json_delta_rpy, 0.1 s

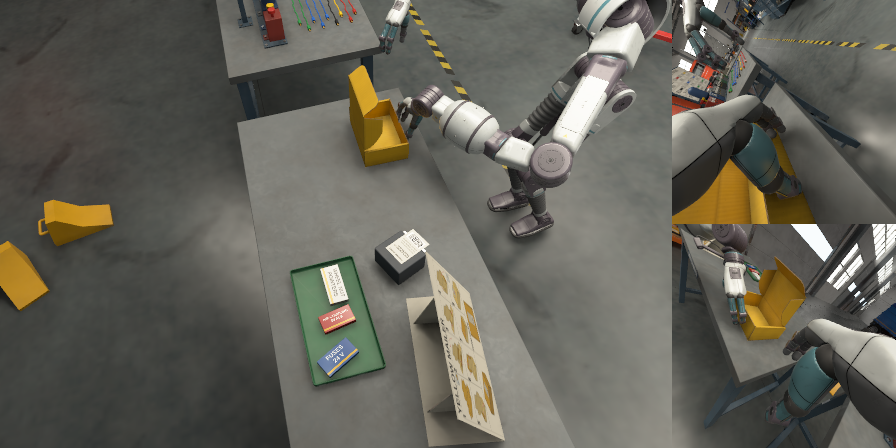R 602 -341 968, 14 11 -98, 75 64 18, 100, tips 21 -2 153, 30 118 155, 6 118 154. L 666 3 837, 34 -5 -94, 14 99 0, 90, tips 21 -3 153, 30 -113 155, 6 -113 154. Base. Camera 1135 1320 2149, -7 -58 -81, -97 22 -8

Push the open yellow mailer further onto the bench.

{"right": {"grip": 0.83}, "left": {"grip": 0.76}, "base": {"forward": 3.4, "left": 0.0, "turn_left": 0.0}}
